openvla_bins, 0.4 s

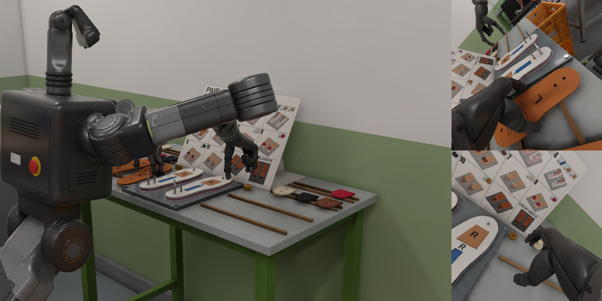R 40 64 1676, 0 97 26, 71 -19 68, 75, tips 15 2 124, 23 92 125, 6 92 125, -10 40 66, -21 39 59. L -268 72 1911, 0 96 26, -78 -16 60, 77, tips 15 -2 125, 23 -94 126, 6 -94 125, -10 -40 64, -21 -39 57. Base. Camera 582, -1 -97 -26

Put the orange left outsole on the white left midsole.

197 135 109 128 131 129 199 128 128 128 128 128 128 128 128 128 128 128 128 128 128 128 128 128 128 128 128 128 164 128 127 128 128 129 128 128 131 127 128 128 125 128 128 127 128 128 128
